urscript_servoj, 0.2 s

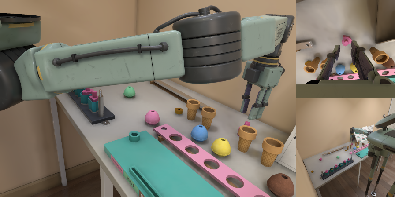R joints 52 104 -93 69 -75 92 29, 822 -184 94, -1 1 -100, -21 -98 -1, 32. Torso joints 618. Base. Camera 214 -455 370, 55 73 -41, 81 -58 6
servoj([0.9101, 1.8102, -1.6302, 1.1987, -1.3140, 1.6063, 0.5013])
rq_move(187)
set_torso([0.618])
set_base([0.000, 0.000, 0.0000])

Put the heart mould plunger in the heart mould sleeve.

servoj([0.9153, 1.7954, -1.6410, 1.2131, -1.3313, 1.5774, 0.5155])
set_base([0.000, 0.000, 0.0001])
